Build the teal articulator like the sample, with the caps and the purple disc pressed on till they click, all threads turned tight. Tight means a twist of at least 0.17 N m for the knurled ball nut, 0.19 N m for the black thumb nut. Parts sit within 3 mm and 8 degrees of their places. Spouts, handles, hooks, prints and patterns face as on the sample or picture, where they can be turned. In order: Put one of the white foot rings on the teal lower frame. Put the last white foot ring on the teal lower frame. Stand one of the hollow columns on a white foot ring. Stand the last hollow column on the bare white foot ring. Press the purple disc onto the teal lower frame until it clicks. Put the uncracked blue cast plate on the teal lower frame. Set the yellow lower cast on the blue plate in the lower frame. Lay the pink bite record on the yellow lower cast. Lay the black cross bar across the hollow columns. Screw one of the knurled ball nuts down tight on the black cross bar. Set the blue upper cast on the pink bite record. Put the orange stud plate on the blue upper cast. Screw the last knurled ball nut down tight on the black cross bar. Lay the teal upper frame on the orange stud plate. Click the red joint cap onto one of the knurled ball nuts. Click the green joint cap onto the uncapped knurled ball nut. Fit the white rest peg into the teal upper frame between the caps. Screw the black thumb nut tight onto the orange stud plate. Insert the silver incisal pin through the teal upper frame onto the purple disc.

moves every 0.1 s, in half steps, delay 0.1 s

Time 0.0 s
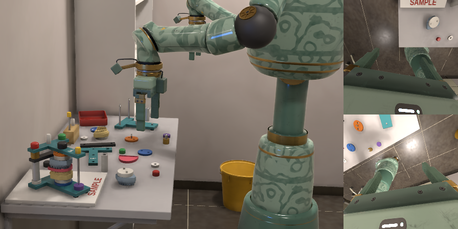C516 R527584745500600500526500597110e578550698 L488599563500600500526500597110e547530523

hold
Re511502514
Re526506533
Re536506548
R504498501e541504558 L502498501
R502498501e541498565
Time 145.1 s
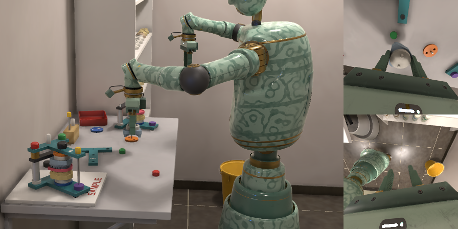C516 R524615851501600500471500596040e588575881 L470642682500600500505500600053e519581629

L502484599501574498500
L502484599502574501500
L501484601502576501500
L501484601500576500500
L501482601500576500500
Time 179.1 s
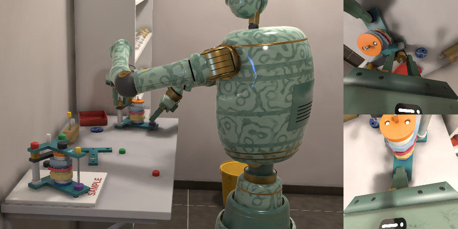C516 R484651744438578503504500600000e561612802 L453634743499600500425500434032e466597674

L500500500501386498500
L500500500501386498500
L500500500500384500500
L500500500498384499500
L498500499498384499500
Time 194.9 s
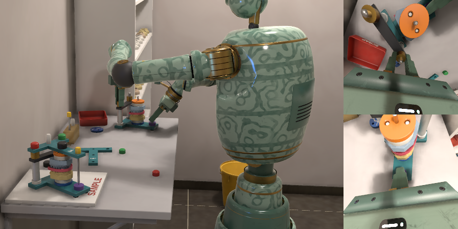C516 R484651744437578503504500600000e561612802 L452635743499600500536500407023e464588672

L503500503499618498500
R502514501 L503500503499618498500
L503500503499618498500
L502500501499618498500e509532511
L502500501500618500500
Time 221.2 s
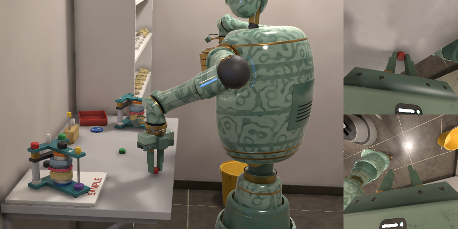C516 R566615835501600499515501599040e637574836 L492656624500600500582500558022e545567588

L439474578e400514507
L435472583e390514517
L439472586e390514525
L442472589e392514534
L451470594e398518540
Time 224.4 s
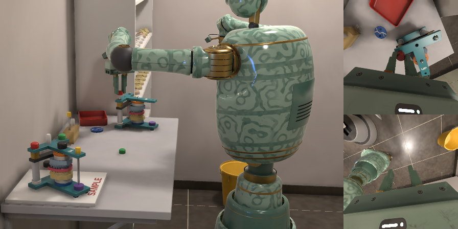C516 R566615835501600499515501599040e637574835 L452623743500600500582500557022e463575672

L501514498
L501510498
L500506500
hold
hold
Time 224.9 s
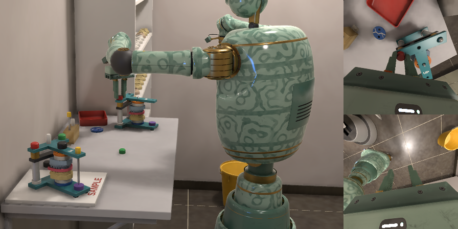C516 R566615835501600499515501599040e637574835 L452627743500600500582500557022e463577672

L501504498
L501510498
L501514498
L501520498
L500524500
L500528500
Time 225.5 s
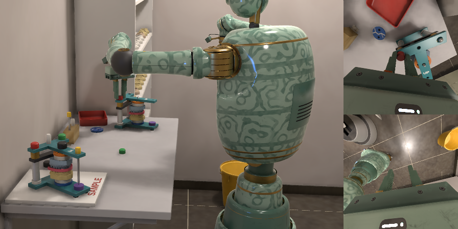C516 R566615834500600499515501599040e637574835 L452628743500600501582500557022e463578671

hold
hold
L501514498
L501502498
L500500500
hold
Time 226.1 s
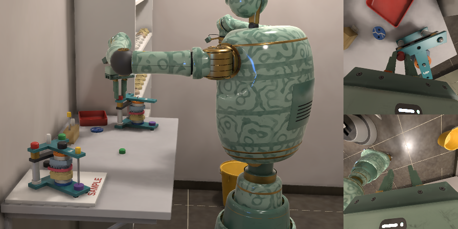C516 R566615835501600499515501599040e637574835 L452628743500600500582500557022e463578671

hold
hold
L501498498500500500513
hold
hold
hold
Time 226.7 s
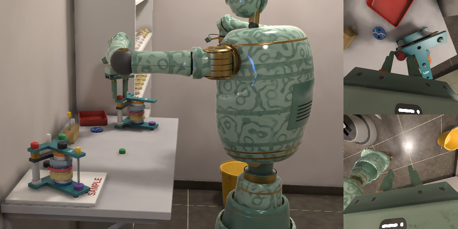C516 R566615835501600499515501599040e637574835 L452627743500600500582500557035e463578671

L502500501
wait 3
L501480498
L500464494500500500508
L505466464
L511480430
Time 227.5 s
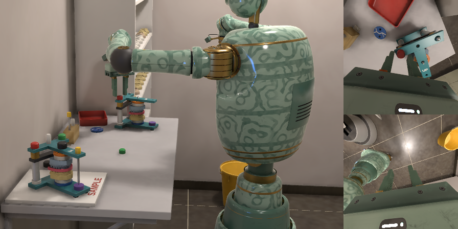C516 R566615835501600499515501599040e637574835 L452624743500600500582500557037e463575671

L511506409
L513528402
L513540402
L513542402
L515542402
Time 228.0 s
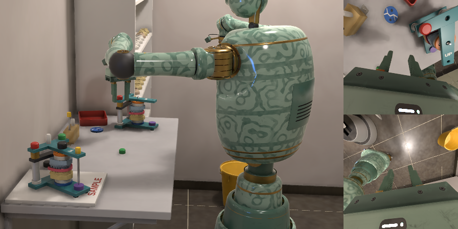C516 R566615835501600499515501599040e637574835 L455626720499600501582500557043e465577648

L515542402498498499500
L513544402
L512544403
L514542404
L514540406
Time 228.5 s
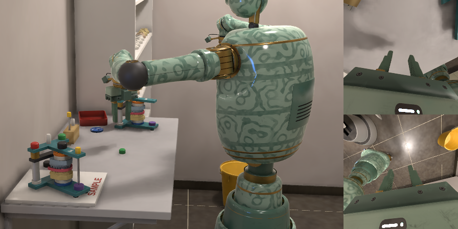C516 R566615835501600499515501599040e637574835 L458638693499600500582501558043e475579623

L511536416
L509530428
L507520450
L505514468
L502506486
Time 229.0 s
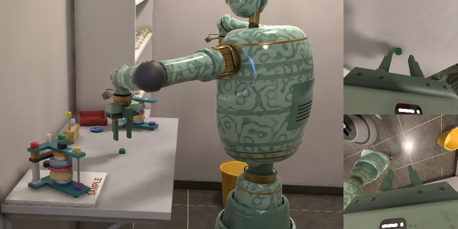C516 R566615835501600499515501599040e637574835 L461647673500600500582501558043e488576608

L501500496
hold
hold
L500500500
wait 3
L500514500502500499500
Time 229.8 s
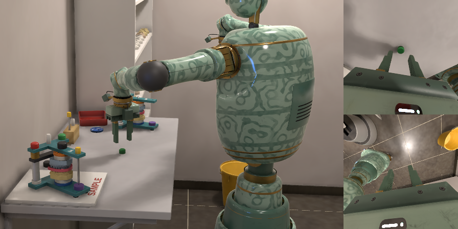C516 R566615835501600499515501599040e637574835 L461648671500600499582501558043e489576607

L500528500
L501534498
L501534498
L500528500
L500520500
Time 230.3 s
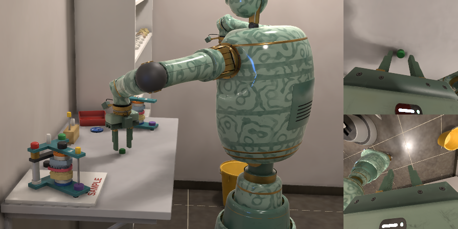C516 R566615835501600499515501599040e637574835 L461656671500600500582500558043e488577608

hold
hold
hold
L500500500500500500460
L500500500500500500460
L500500500500500500466
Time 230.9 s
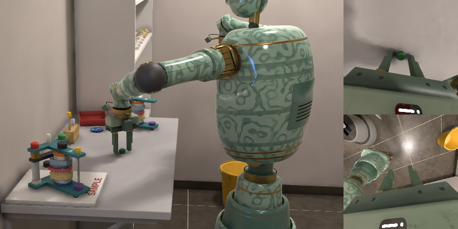C516 R566615835501600499515501599040e637574835 L461658671500600500582500558034e488577608

hold
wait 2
L501486504
L500472515
L501464540
L501460565
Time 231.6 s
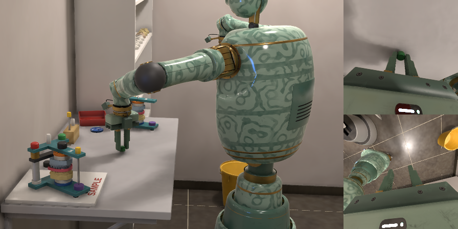C516 R566615835501600499515501599040e637574835 L461655672500600501582500558022e487577608

L500454584
L498450591
L499450594
L499450594
L499448594e453494586
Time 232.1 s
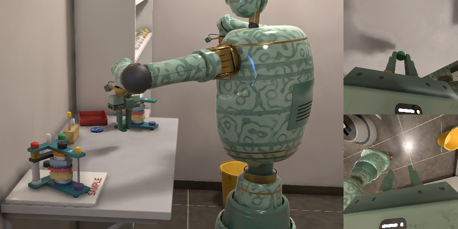C516 R566615835501600499515501599040e637574835 L461643694500600500582499558022e475581623

L501448594e458482585
L499448594e464480592
L499448594
L499448594
L501452594
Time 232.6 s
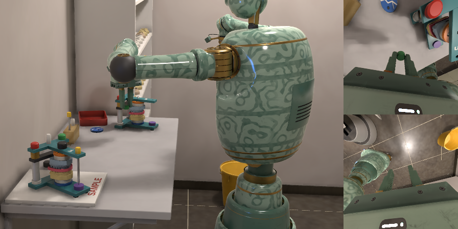C516 R566615835501600499515501599040e637574836 L461629720501600500582499558022e464577648

L500460598
L499470600501500502500
L499484602
L498498604
L499506594
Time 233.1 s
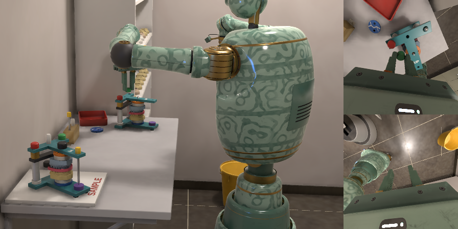C516 R566615835501600499515501599040e637574836 L460619747500600500581500558022e463571675

L499506579
L500504556
L500504534
L500502515
hold
